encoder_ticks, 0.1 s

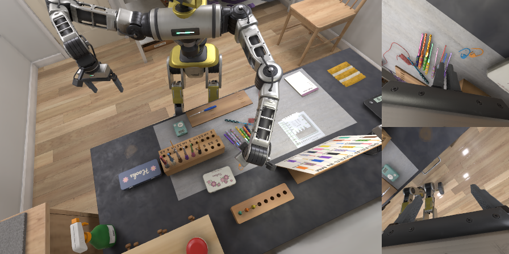R joints -7 112 19 123 -66 87 -143, 323 -336 254, 0 0 -100, 0 -100 0, 110. L joints 81 22 -96 37 98 -101 59, 520 258 57, -42 1 -91, 62 -73 -29, 7. Torso joints 351. Base. Camera 822 113 835, -47 -12 -87, -6 99 -10
1968,3320,2263,3448,1298,3041,426,110,2968,2293,958,2471,3166,893,2716,7,351,0,0,2048

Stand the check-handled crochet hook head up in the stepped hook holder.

1968,3320,2263,3448,1299,3041,426,110,2962,2299,958,2490,3163,903,2729,9,351,0,0,2048
